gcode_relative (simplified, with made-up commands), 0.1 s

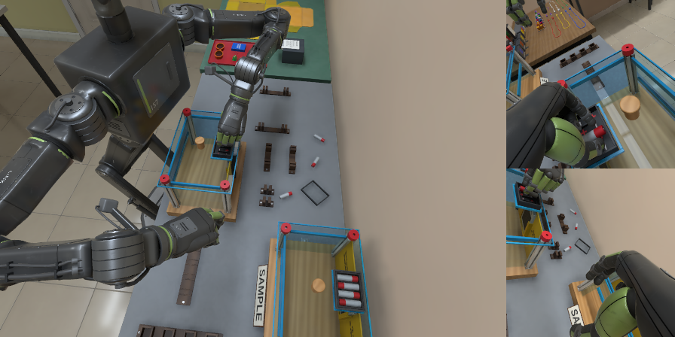R 392 -325 311, 4 9 -100, 42 90 9, 64, tips 15 7 124, 23 86 125, 7 86 125, -10 40 66, -21 39 60. L 278 -3 231, -26 -7 -96, -24 97 -1, 9, tips 15 -30 124, 15 -64 125, 7 -44 74, -10 -40 66, -22 -39 60. Base. Camera 565 -474 892, -19 52 -83, 92 38 3

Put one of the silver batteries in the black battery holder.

T2 G91 G1 X0.6 Y-0.1 Z2.2 A0.0 B0.0 C0.0 S3.9
T2 M100 (thumb) 0.2 -4.9 0.0
T2 M100 (index) 0.4 4.8 0.1
